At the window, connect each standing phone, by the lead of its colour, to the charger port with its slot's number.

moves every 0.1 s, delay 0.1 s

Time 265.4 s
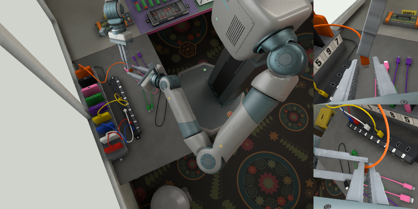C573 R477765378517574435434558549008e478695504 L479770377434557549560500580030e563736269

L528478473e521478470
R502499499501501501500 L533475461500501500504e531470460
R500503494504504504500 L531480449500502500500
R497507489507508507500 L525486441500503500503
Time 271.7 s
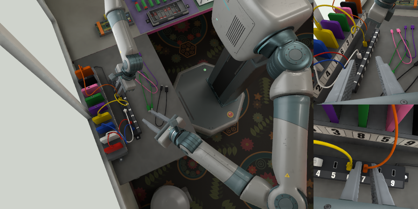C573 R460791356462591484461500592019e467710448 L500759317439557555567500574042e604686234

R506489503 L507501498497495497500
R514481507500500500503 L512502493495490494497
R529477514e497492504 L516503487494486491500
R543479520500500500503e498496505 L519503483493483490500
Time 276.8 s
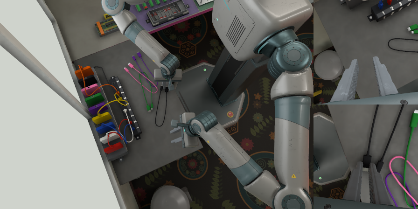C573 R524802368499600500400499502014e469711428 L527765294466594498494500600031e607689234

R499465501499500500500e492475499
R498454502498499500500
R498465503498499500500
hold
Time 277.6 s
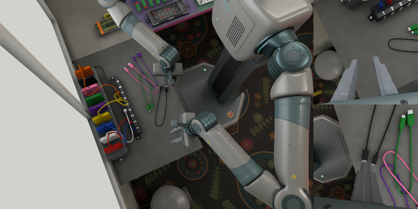C573 R523789368500600498400500501000e466702429 L527764294466594498494500600031e607689234

R501504501500500500513
R502509501501501500526
R503513501502501500500
R503512501
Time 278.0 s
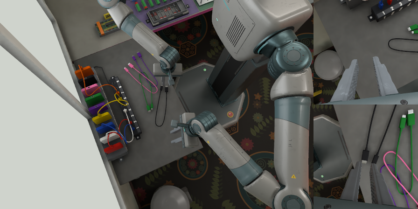C573 R523790368500600498400500502026e467704428 L527764294466594498494500600031e607689234

R503508501
hold
R501501501
hold
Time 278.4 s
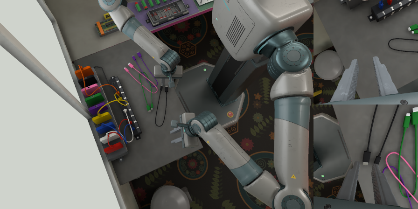C573 R524793368500600500400500502026e467706428 L527764294466594498494500600031e607689234

hold
R500508501500500500497
R500516501
R500523501
R500525501
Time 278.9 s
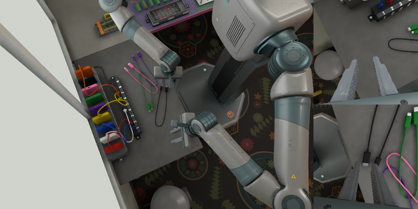C573 R524795368500600500400500502023e468707428 L527764294466594498494500600031e607689234

R500521501
R501515501
R501508501500500500497
R501506501500500500477
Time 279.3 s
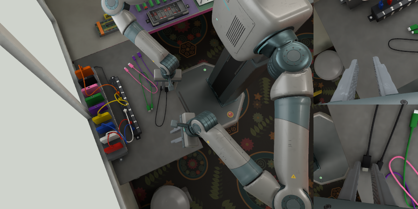C573 R523802368500600500400500502023e469711428 L527764294466594498494500600031e607689234

hold
R500501501500500500500
hold
hold
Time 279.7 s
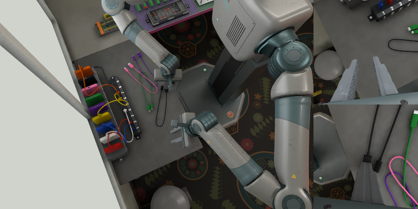C573 R524802368500600500400500502000e469711428 L527764294466594498494500600031e607689234

hold
hold
R500500501
R500499501
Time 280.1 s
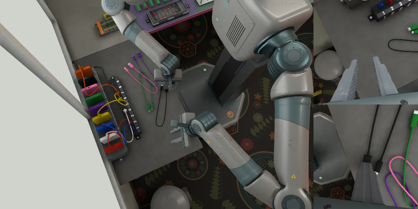C573 R524802368500600500400500502000e469711428 L527764294466594498494500600031e607689234

hold
hold
hold
hold
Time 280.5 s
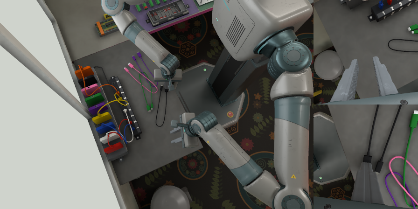C573 R524802368500600500400500502000e469711428 L527764294466594498494500600031e607689234

hold
hold
R500492501500500500516
R500486501500500500530
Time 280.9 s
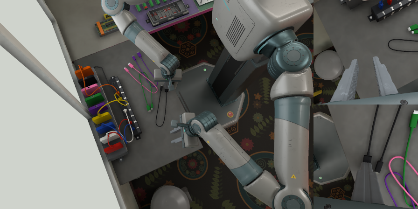C573 R524802368499600500400499502000e469711428 L527764294466594498494500600031e607689234

R500482501
R501483502
R501488502
hold
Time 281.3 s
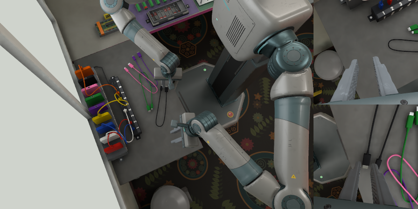C573 R523796368499600500400499502030e468708428 L527764294466594498494500600031e607689234

hold
hold
hold
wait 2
R505501489500501500508
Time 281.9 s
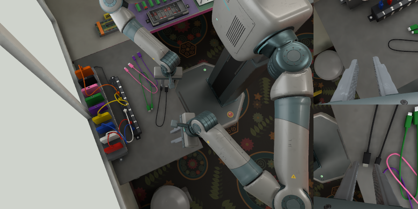C573 R524796368499600500400499502030e468708428 L527764294466594498494500600031e607689234

R510504478500501500514
R513511472
R512518474499501500500
R508520484
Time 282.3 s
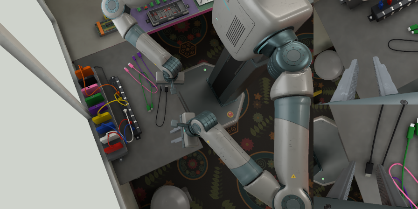C573 R526798361500600501400500503044e470710422 L527764294466594498494500600031e607689234

R504518493
R501511499
R500506501500500500500
hold
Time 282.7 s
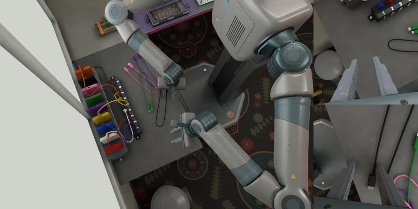C573 R528803358500600500400500504044e473714419 L527764294466594498494500600031e607689234

R500500501500500500460
R501499501500500500460
R501499501500500500460
R500499501500500500486
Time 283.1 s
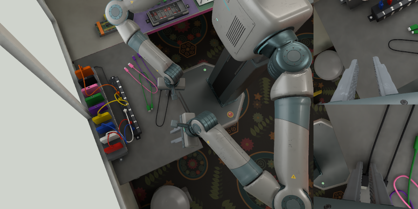C573 R527804358500600500400500504005e473715419 L527764294466594498494500600031e607689234

R500499501
hold
R500499501500500500522
hold
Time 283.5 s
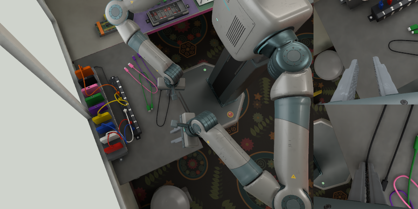C573 R527804358500600500400500504005e473715419 L527764294466594498494500600031e607689234

hold
hold
R501498502
R501492503
R501486507e495489502
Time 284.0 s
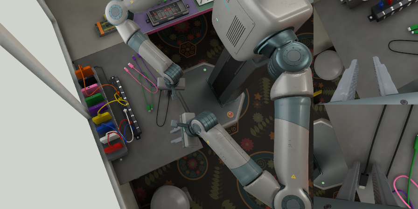C573 R527804358500600500400500504026e473715419 L527764294466594498494500600031e607689234

R501484515
R501487524
R501490527
R501493525
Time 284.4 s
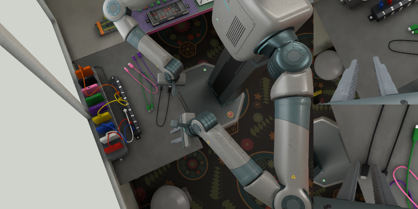C573 R528799364500600500400500504026e470711423 L527764294466594498494500600031e607689234

R501495516
hold
R500499503
hold
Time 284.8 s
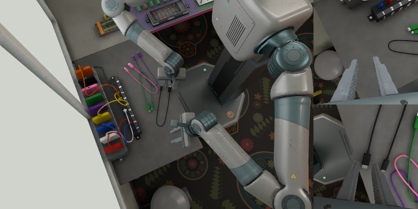C573 R528798367500600500400500504026e470711425 L527764294466594498494500600031e607689234

hold
hold
R501507502499504500500
R502514502499507500500
R502518502
